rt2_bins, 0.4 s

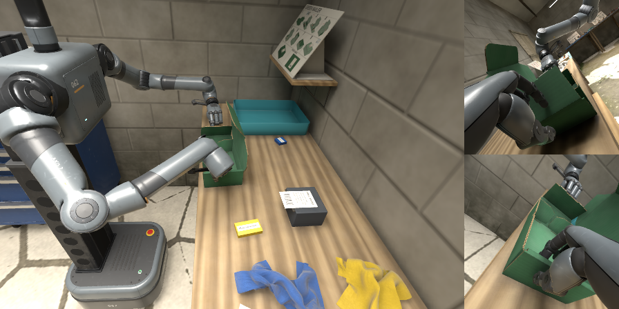R 537 -68 53, 2 16 -99, 3 99 16, 0, tips 15 37 123, 24 55 123, 6 46 62, -14 43 57. L 527 230 93, 11 -54 -83, -19 81 -55, 20, tips 17 -21 124, 26 -71 125, 6 -44 75, -13 -40 67. Base. Camera 532 -743 662, 8 80 -59, 100 -6 5

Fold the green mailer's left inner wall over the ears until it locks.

0 128 128 128 128 128 128 255 128 128 128 128 128 128 128 128 128 128 128 128 130 101 125 139 130 128 202 128 128 128 128 128 127 128 128 128 128 128 128 128 128 128
